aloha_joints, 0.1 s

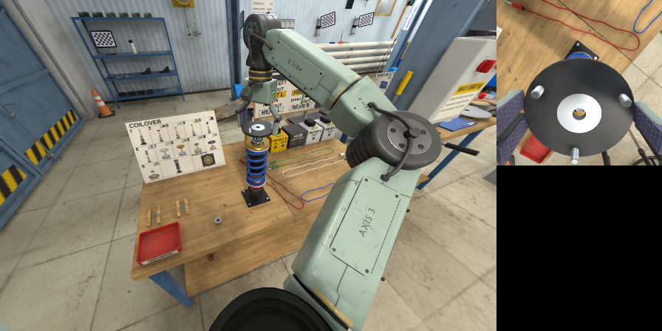R joints 29 114 -71 81 -67 111 -105, 721 140 357, 0 0 -100, -26 -97 0, 109. Torso joints 605. Base. Head 17 41. Camera 237 25 623, 72 22 -66, 30 -96 0
[0.511, 1.996, -1.243, 1.406, -1.177, 1.936, -1.838, 0.91, 0.605, 0.000, 0.000, 0.000, 0.300, 0.714]

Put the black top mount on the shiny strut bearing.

[0.522, 1.975, -1.252, 1.440, -1.188, 1.914, -1.826, 0.80, 0.605, 0.000, 0.000, 0.000, 0.297, 0.714]
